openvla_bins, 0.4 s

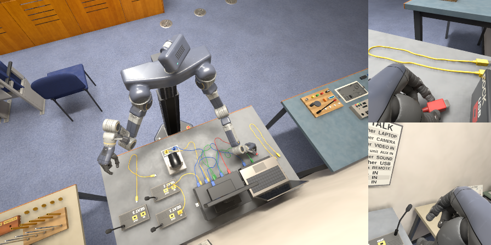R -372 249 990, 16 77 61, -44 61 -66, 18, tips 15 24 124, 15 70 126, 6 44 74, -10 40 66, -21 39 59. L 565 241 1488, 53 62 58, -51 78 -37, 4, tips 15 -33 124, 15 -60 125, 6 -44 65, -10 -41 58, -21 -39 53. Base. Camera 1477, 0 -43 -90

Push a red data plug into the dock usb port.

128 128 128 128 128 128 48 128 128 128 128 128 128 128 128 128 128 128 128 128 128 128 133 125 119 127 159 194 0 128 128 128 128 128 128 128 127 128 128 128 128 128 127 127 128 128 128
